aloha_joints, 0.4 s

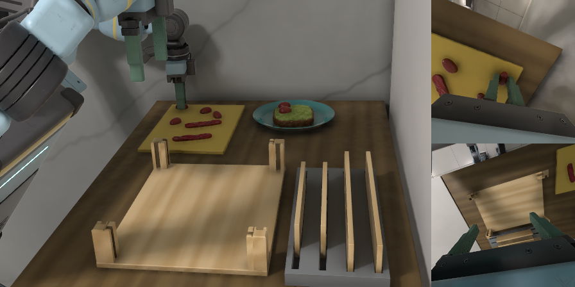R joints 166 -1 -76 65 -57 115 -102, 430 45 293, 0 0 -100, 0 100 0, 110. L joints 82 122 -50 111 111 -81 5, 305 596 26, 1 0 -100, -16 99 0, 19. Torso joints 226. Base. Camera 765 -873 557, -23 89 -39, 97 22 -6
[1.438, 2.129, -0.870, 1.941, 1.933, -1.414, 0.090, 0.17, 2.905, -0.021, -1.328, 1.132, -0.998, 2.008, -1.772, 1.00, 0.226, 0.000, 0.000, 0.000]

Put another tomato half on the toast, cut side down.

[1.414, 2.118, -0.775, 1.906, 1.960, -1.486, 0.099, 0.14, 2.905, -0.021, -1.329, 1.131, -0.998, 2.008, -1.774, 1.00, 0.226, 0.000, 0.000, 0.000]
